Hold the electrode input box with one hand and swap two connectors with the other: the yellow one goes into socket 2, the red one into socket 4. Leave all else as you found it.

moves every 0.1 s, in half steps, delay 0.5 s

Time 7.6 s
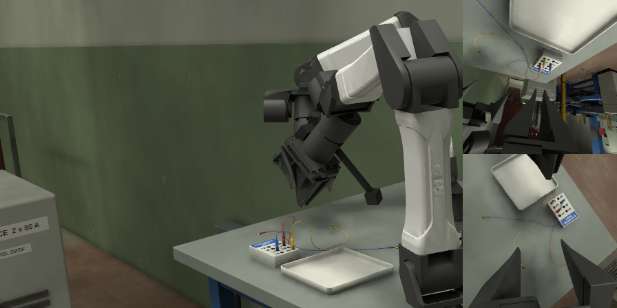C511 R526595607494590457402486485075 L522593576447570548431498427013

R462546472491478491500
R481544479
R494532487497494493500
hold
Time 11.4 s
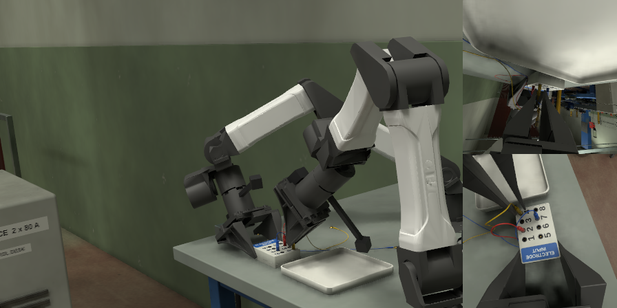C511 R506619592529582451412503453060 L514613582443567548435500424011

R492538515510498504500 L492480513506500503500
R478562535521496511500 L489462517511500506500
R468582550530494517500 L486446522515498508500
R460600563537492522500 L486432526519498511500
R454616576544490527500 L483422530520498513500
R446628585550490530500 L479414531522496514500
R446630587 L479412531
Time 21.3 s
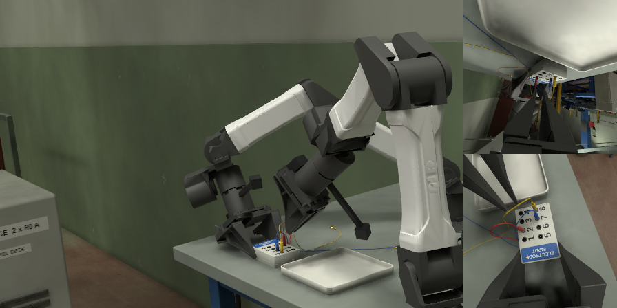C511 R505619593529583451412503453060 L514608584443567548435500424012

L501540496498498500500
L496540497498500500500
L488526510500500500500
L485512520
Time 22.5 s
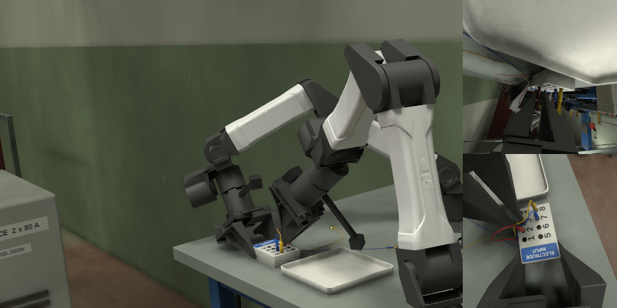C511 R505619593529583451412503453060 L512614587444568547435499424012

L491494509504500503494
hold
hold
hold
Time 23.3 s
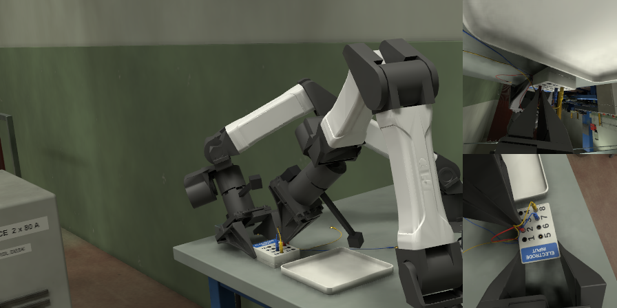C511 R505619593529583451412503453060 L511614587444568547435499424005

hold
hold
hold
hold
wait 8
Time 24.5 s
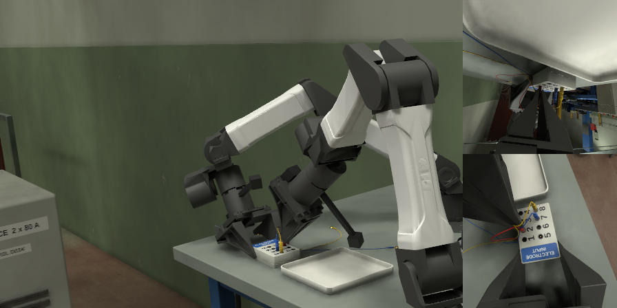C511 R505619593529583451412503453060 L511614587444568547435499424005

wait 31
L491494507502500502508
hold
hold
hold
L491494507502498502493
L491494507502498502493
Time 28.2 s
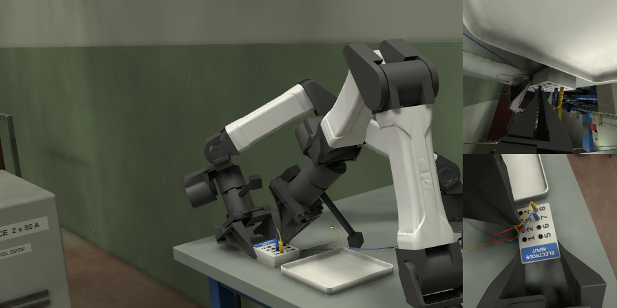C511 R505619593529583451412503453060 L511614587444568547435499424013

L491494507502498502494
hold
hold
hold
L491496507502500502490
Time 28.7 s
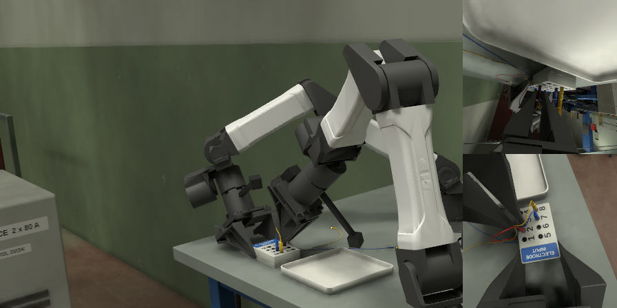C511 R505619593529583451412503453060 L511614587444568547435499424005

hold
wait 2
L493496503502500502510
L498496500500500502509
L501488496502498502500
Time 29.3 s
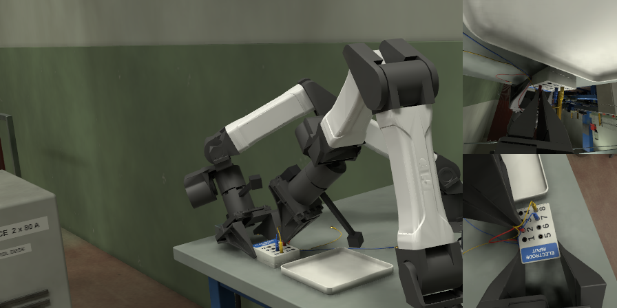C511 R505619593529583451412503453060 L511614587444568547435499424004

L503476492
L501454496506498503500
L500434502
L499430508506498503500
L496434510
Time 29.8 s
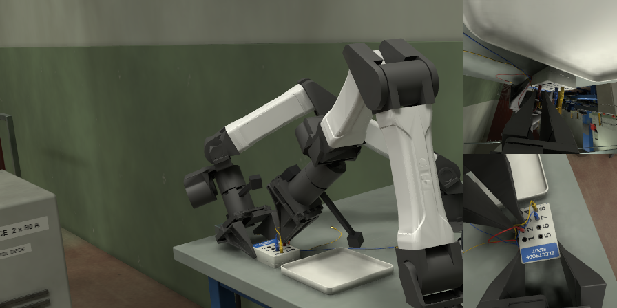C511 R505619593529583451412503453060 L512614587444568547435499424013

L499448506
L501462504504500503500
hold
L499480504
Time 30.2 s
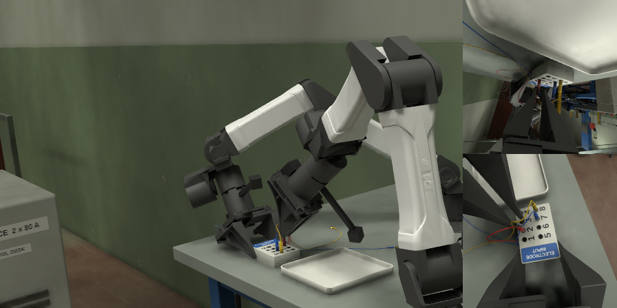C511 R505619593528583451412503453060 L512608586444568548435499424013

hold
hold
L488490496505500507487
L477498490508500511500
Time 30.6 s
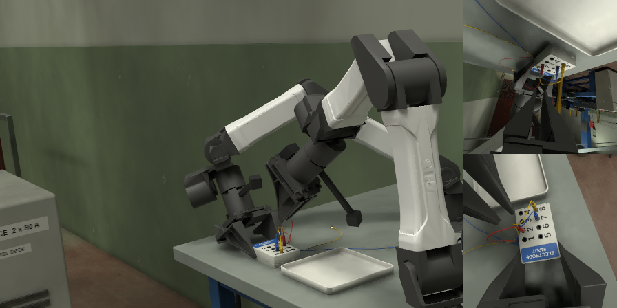C511 R505619593528583451412503453060 L512602587443567548435500424013

L475512494508500513500
L475524494504498511500
L480528497
L486534498
L494544497498500500500
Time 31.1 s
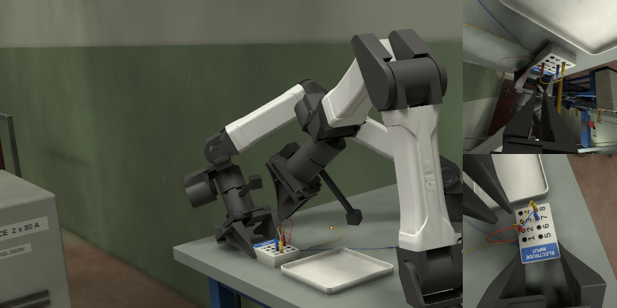C511 R505619593528583451412503453060 L511602587442565549435500424000

L503550492494500497500
L514548486491500493500
L523540481489502490500
L524512486494502489500
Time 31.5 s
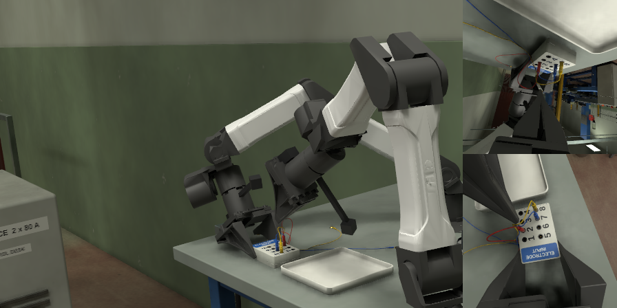C511 R505619593528583451412503453060 L508604587439560552435500424000

L524492491
L523492497495500493500
L519494507496498497513
L512492514
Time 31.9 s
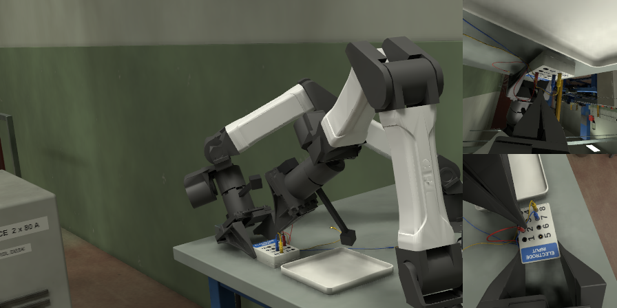C511 R505619593528583451412503453060 L509610586440562551435499424000

L507494517
hold
hold
hold
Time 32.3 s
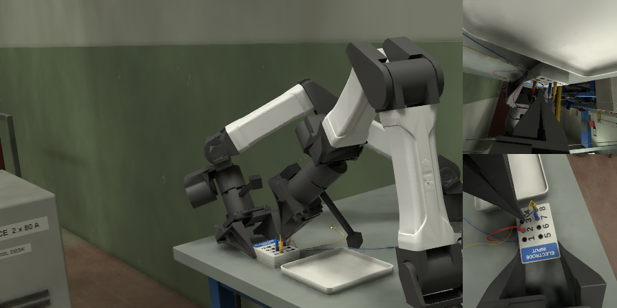C511 R505619593528583451412503453060 L512612584443567547435499424000

hold
hold
L497488504500500500500
L495474507502502500500
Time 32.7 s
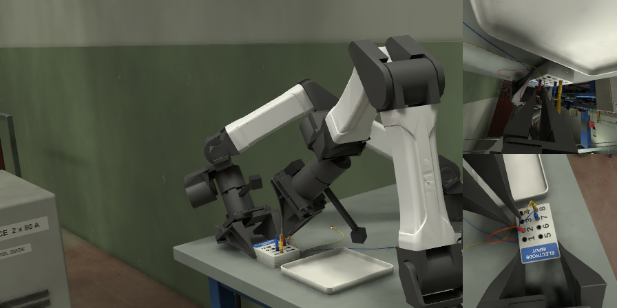C511 R505619593528583451412503453060 L513611586443567548435499424013

L490480511500502500500
L488492512498502498500
L483498516500500500500
L481508517502500500500
L489526506500500500500
L494538499498500500500
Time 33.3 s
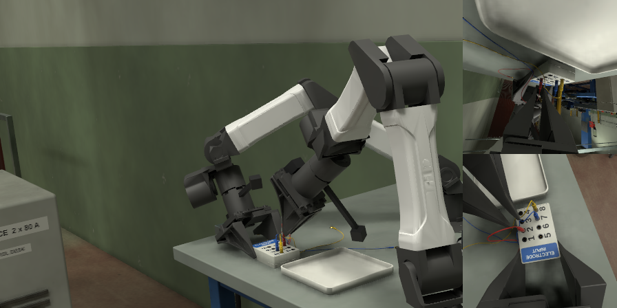C511 R505619593528583451412503453060 L513609587443567548435499424013

L501536494496502499500
L501532492
hold
hold
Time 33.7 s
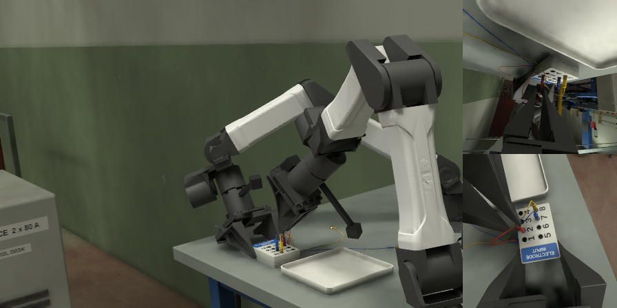C511 R505619593528583451412503453060 L511610588443567548435500424013

hold
L501516494498500498487
hold
hold
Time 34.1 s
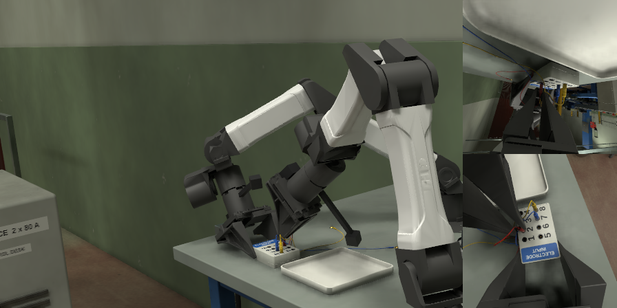C511 R505619593528583451412503453060 L511613588443567548435499424013

hold
hold
hold
R490554527519494507500 L498492502502500502500
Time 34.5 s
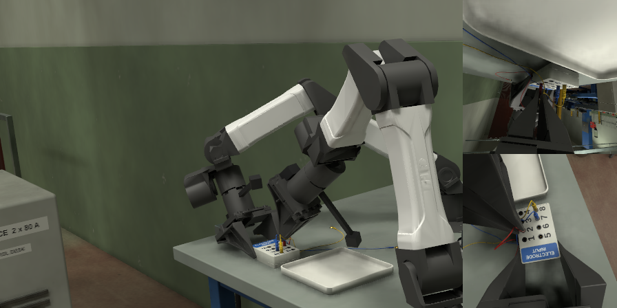C511 R505619593528583451412503453060 L511613588443567548435499424004

R479572541524494512500 L493470509507500505500
R472588552530492515500 L488450514513498508500
R464602563537490520500 L486432522517498511500
R459614571541490523500 L482418526520498513500
R454622578545490525500 L479408529522496514500
R453624580 L481406529
hold
L479418529522496514500
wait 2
R461608567539490522500 L503480496498502500500
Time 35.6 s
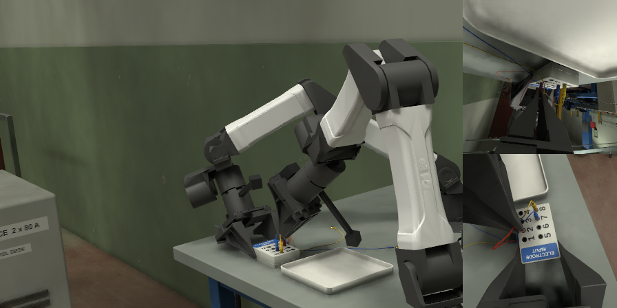C511 R505620593528583452412502453060 L511611588443566549435500424004

R469594554534492517500 L513486480490504496500
R477578541526492512500 L527494458487502494500
R488562528521492507500 L531502444489500494500
R495548517516494504500 L527522454
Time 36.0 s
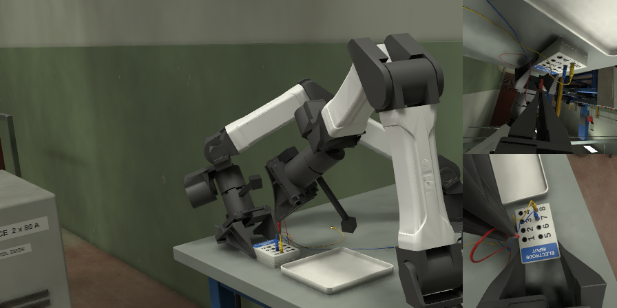C511 R505620593528583452412502453060 L509604591440560552436503423004

R500538510512494502500 L519548467494500497500
R500536510 L511550483
R500538512512496502500 L505532495
L504520501
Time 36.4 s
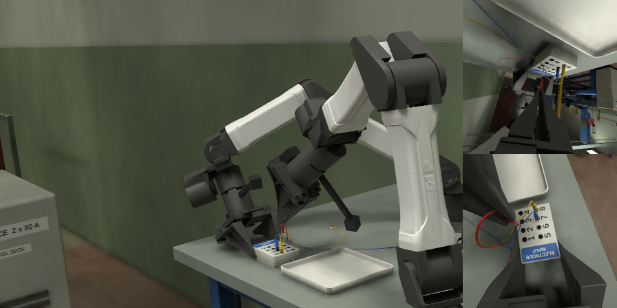C511 R505620593528583451412502453060 L512603586442565549435500424004

hold
R500538512
hold
hold
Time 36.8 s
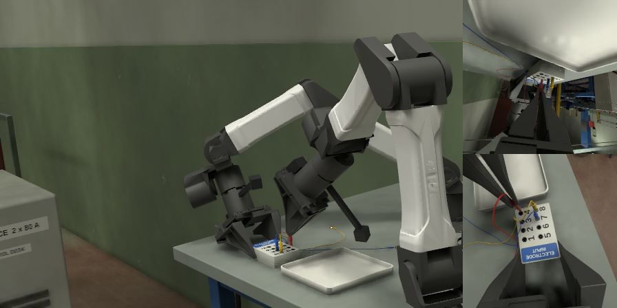C511 R505619593528583451412503453060 L514609582443567548435499424004

L507518493494500497500
L511522492493502495500
L511522494
L508522499
L506526499
L506532499494500497500
L507534495
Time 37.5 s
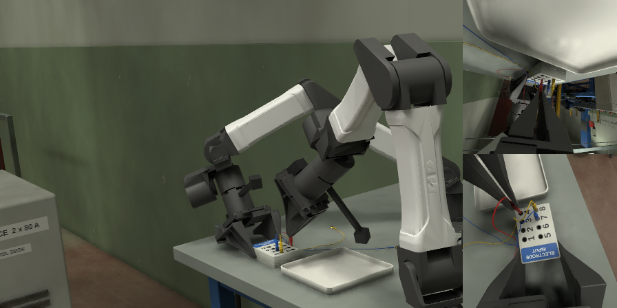C511 R505619593528583451412503453060 L514610582443567548435499424004

hold
hold
hold
L514546476487502492500
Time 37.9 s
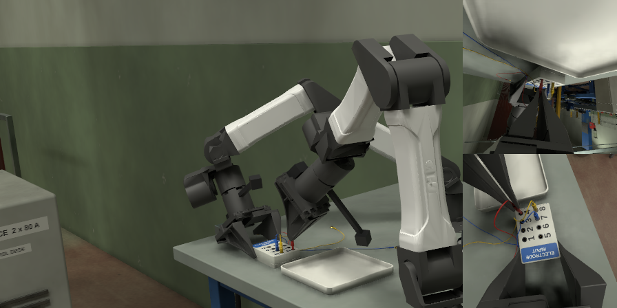C511 R505619593528583451412503453060 L515611582444568548435499424004

L521564457479502489500
L532590434468502483500
L544612412459502477500
L550630396449504474500
L553642381442504471500
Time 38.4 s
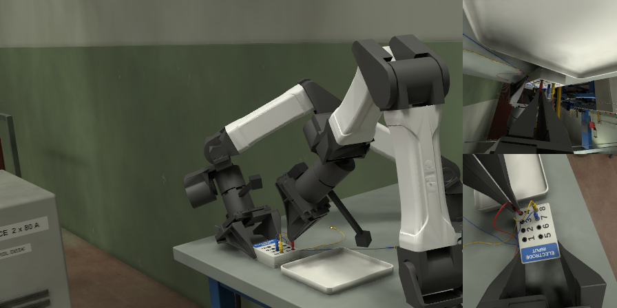C511 R505619593528583451412503453060 L514612582443568547435498424004

L560652372436504468500
L566662360431506465500
L570672351427506462500
L572676349425506462500
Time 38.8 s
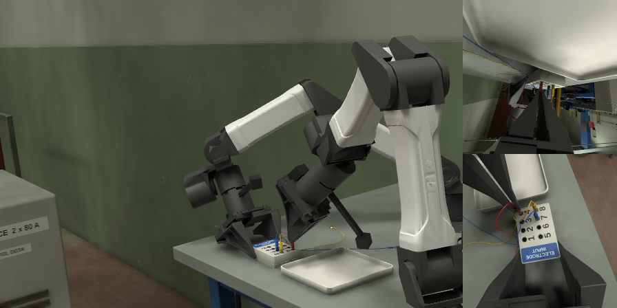C511 R505619593528583451412503453060 L514613581443568547435499424004

L565650368436504466500
L553620391448504472500
L542596411459504477500
L533576432468502483500
L525548457478502488500
L511520479489500494500
L500492502500500500500
L493468521511500506500
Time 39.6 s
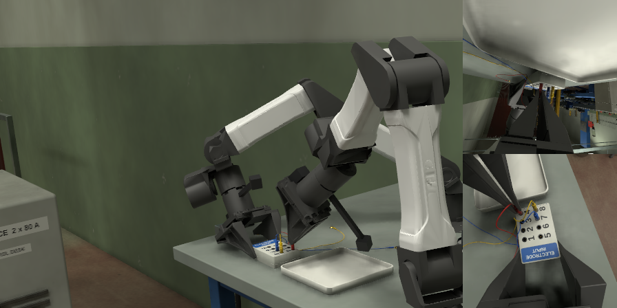C511 R505619593528583451412503453060 L514613581443567548435499424004

L492464525511500506500
L490464525
hold
L492464525513500506500
L490464527
hold
L492466525511500506510
L496480516508500503508
L497494506502500502500
L499498504
L502496500500500500500
L514492490
L526488478498502498500
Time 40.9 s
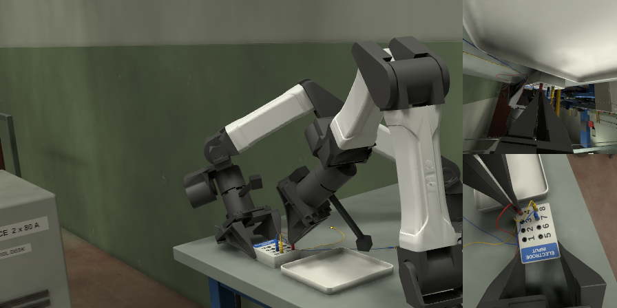C511 R505619592528583451412503453060 L515613582443566548435499424014

L527480470
L517476468500500500500
L487472480504500503500
L465470493506500503500
L460478494
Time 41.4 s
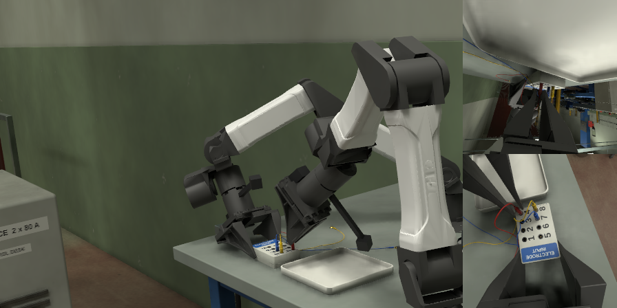C511 R505619592528583451412503453060 L515613581443567548435499424012

L466482495504500501500
hold
L489482504
L493482507
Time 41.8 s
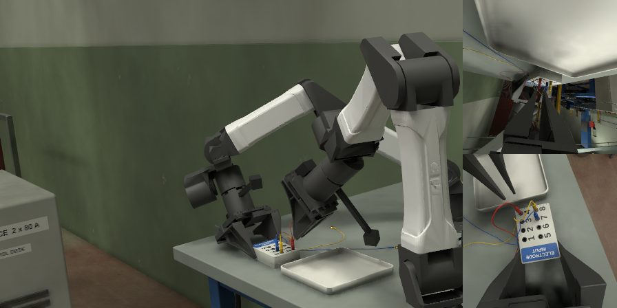C511 R505619592528583451412503453060 L516608578443566549435500424012

hold
L495486507
L492508501500500500500
L490530498496500499500
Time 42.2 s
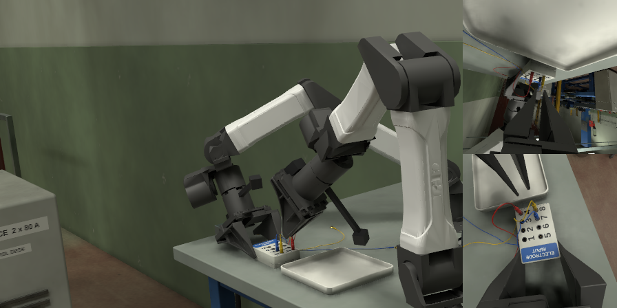C511 R505619592529583451412503453060 L512608576443566549435500424012

L485534506498500500500
L481532515
L481526515500500498500
L484520512
hold
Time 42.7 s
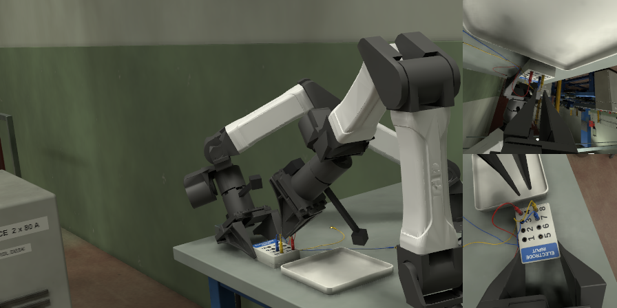C511 R505619592528583451412503453060 L511608576443566549435500424012

hold
hold
L492494513504502503487
hold
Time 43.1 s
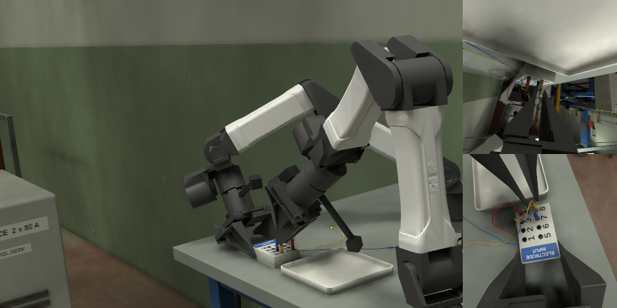C511 R505619592528583451412503453060 L509613578443567548435500424012

hold
hold
hold
hold
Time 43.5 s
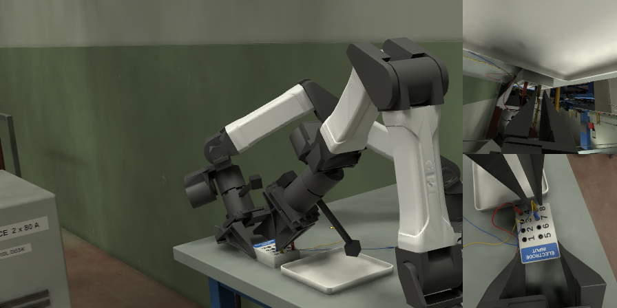C511 R505619592528583451412503453060 L509614578444567548435500424006

R493556531519494505500 L486478512505498507500
R486576550529492507500 L481460515509496509500
R484592562537492510500 L475446516512494514500
R480608576545490513500 L471432518516494517500
R476620587550490514500 L467420519517492519500
R473628595554488516500 L464412521519492521500
R473630597 L464412521
hold
R473630597554488516500
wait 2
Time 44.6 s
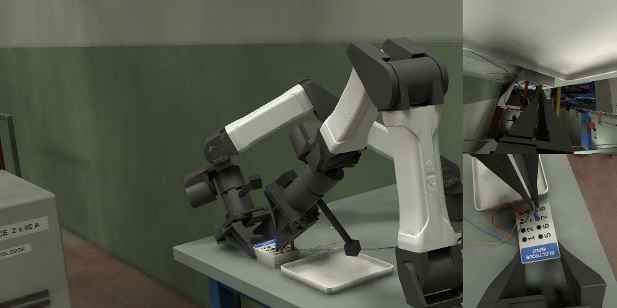C511 R505620593528583452412503453060 L508613578444567548435500424004

hold
hold
hold
hold
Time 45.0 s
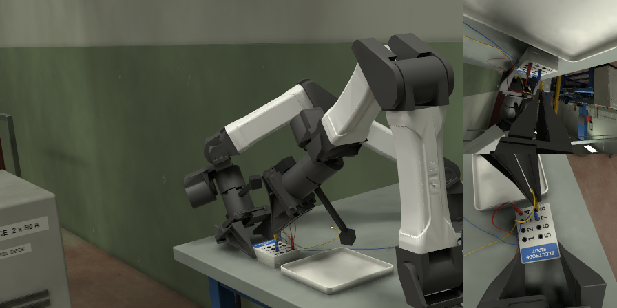C511 R505620593528583452412503453060 L506606580439561551437501423004

hold
R477614581548490514500 L495480507497502495500
R483598568541490510500 L501484504488506486500
R488580551531492507500 L505482509488506486500
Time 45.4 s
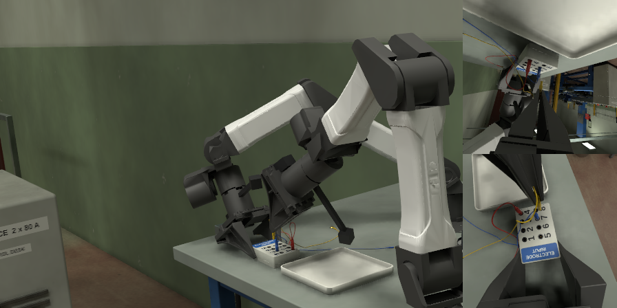C511 R505620593528583452412503453060 L506606580438560550437500422004

R495562534523492506500 L506484515491502493500
R499550522518494503500 L512494526
R502538512512494502500 L516504539
R502536510 L521512548500500500500
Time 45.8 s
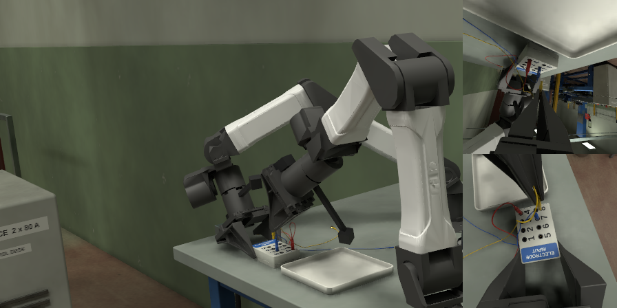C511 R505620593528583452412503453060 L506605580439562550437500423004

R500538512512496502500 L518520543502500500500
R500538514 L514538524
L511552508500500500500
L508550499
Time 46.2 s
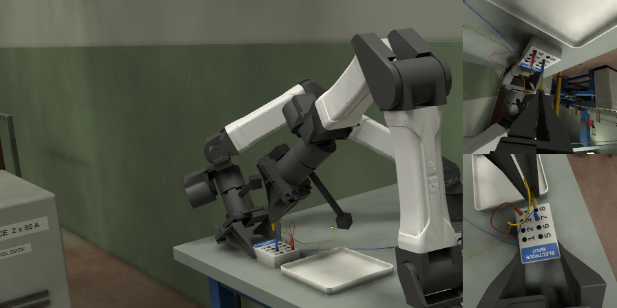C511 R505620593528583451412503453060 L507602583443567548435499424004

L505542495
L503530496496498499500
hold
L503516496
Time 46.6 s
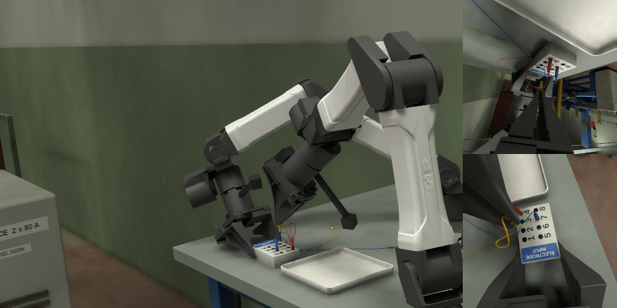C511 R505619593528583451412503453060 L510606588443567548435500424004

hold
hold
L509508493497500495500
L514506490497502493500
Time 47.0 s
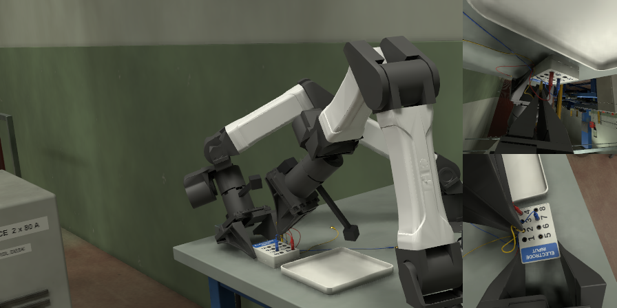C511 R505619592528583451412503453060 L510610588443567548435500424004

L513512492495502493500
L509518497495502495500
L507528497
L507538497492502497500
L507536497
L507534493
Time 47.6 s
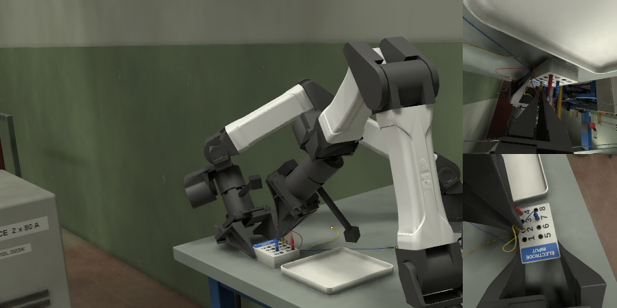C511 R505619592528583451412503453060 L511611588445568548435500424004

hold
hold
hold
hold
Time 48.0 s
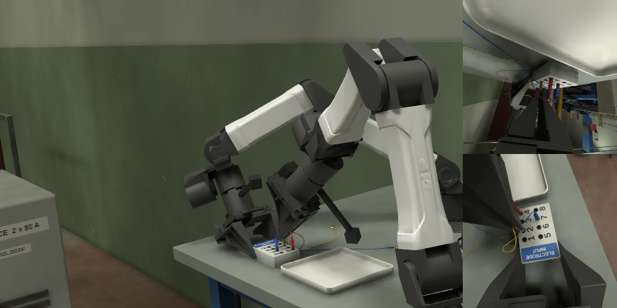C511 R505619593528583451412503453060 L511612588445568548434499425004

L507534493493500495500
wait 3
L500534498494500497500
L495534503496498499500
hold
L497534504496498499500
hold
hold
L509550481489500492500
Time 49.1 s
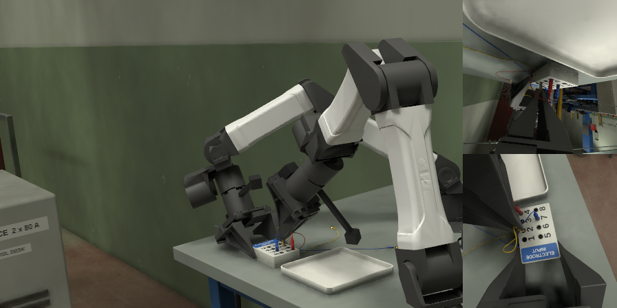C511 R505619592528583451412503453060 L511613588445568547435499424004

L519568456480500487500
L531596432469502481500
L542622411457502475500
L549638394450502472500
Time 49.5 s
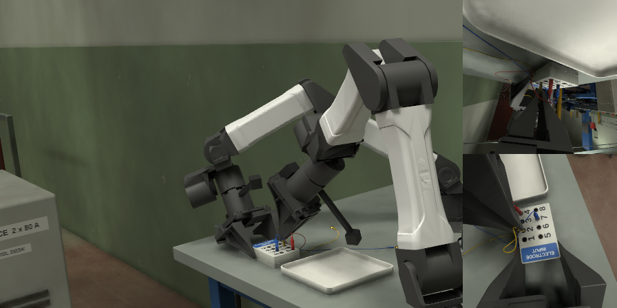C511 R505619592528583451412503453060 L511613588443568546435498424004

L555652381442504469500
L563664368434504466500
L568672359431504463500
L572684349425504460500
L575688344423504460500
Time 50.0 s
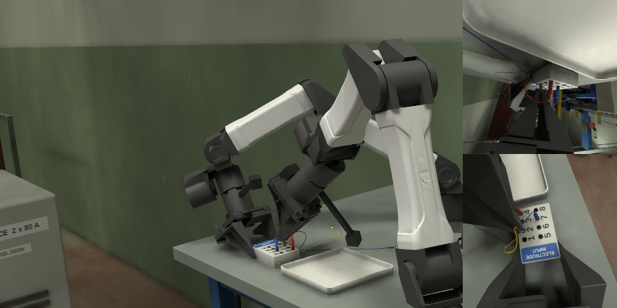C511 R505619592528583451412503453060 L511614588443568547435499424004

L566662362433504463500
L554624389448504470500
L542602409457502475500
L533576430469502481500
L521546453479502489500
L510518475491500495500
L498488500502500500500
L489464521511500506500
L488458524513500506500
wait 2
R500528510508496501500 L492478513507500505510
R501518506506498501515 L497494504502500502508
R500510502504498501500 L496498499500498500500
R504504501502498500500 L496496497
R508504503 L503486496
